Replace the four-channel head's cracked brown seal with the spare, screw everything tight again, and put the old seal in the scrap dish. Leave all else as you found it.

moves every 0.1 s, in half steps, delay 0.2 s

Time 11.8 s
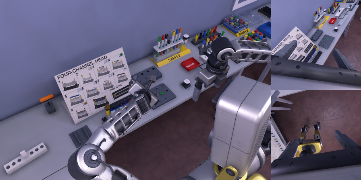C550 R576685403500600500580500559110e646647410 L519707424511555583581544460110e475662319

L495592404442482498500e491518505
L502578401445488498500e494516505
L506564403448492499500e495514504
L507550407450496499500e495514504
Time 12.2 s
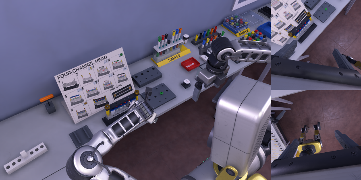C550 R576685403500600500580500559110e646646410 L516729404501585552588523460110e473667320

L508536414456498499500e495514504
L507526423462500500500e495512504
L507518435467502501500e495510504
L506512449474502500500
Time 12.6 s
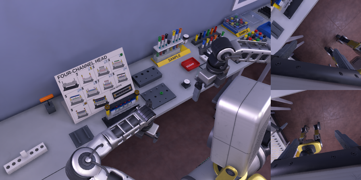C550 R576685403500600500581500559110e646647410 L518739384500598519590508456110e472670320

L503508462482500499500
L503504475489500499500
L501502489
L500500497498500501500
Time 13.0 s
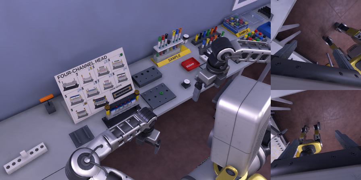C550 R576685403500600500581500559110e646647410 L518741373501600501589500455110e471672320

hold
hold
hold
B503500500
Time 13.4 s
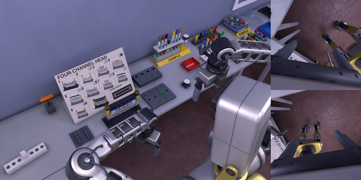C550 R576685403500600500581500559110e646647410 L519742373500600500589500455110e471672321

B510500499
B521500497
B533500496
B543500496
B550500495
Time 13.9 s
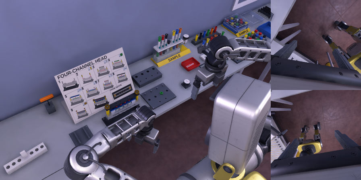C550 R574685408500600500581500559110e642647417 L515741378500600500589500454110e466672328

B556500494
B561499493
B564499493
B565499492
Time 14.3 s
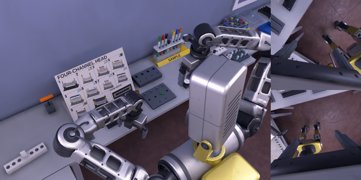C550 R561685427500600500582500558110e629647435 L503741398500600500588500453110e452672350

B564500493
L500500500 B560500493
B554500494
B547500495
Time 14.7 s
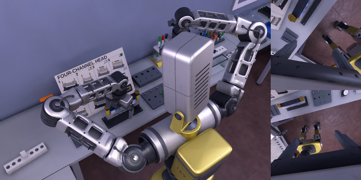C550 R549685448500600500583500556110e619647452 L489741421500600500587500451110e440672370

B539500496
B529500497
B519500498
hold
